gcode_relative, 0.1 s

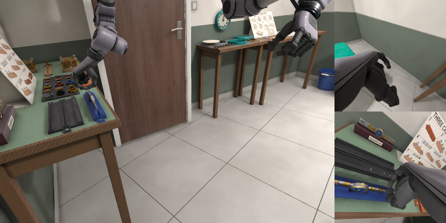R 213 -453 911, 0 0 -100, -20 -98 0, 0, tips 15 39 108, 21 51 110, 5 44 72, -11 41 64, -27 38 57. L 608 107 1056, -28 -57 -77, -93 35 7, 32, tips 15 -14 109, 24 -79 111, 5 -43 74, -11 -40 66, -27 -38 59. Base. Camera 1064 -370 1197, -85 26 -47, 32 94 -6

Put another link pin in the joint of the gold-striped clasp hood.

T1 G91 G1 X0.0 Y0.0 Z-0.5
T1 M100 (thumb) 0.4 1.2 -0.9
T1 M100 (index) 0.6 -1.1 -1.1
T2 G91 G1 X0.0 Y0.0 Z0.0 A0.0 B0.0 C0.0 S32.4
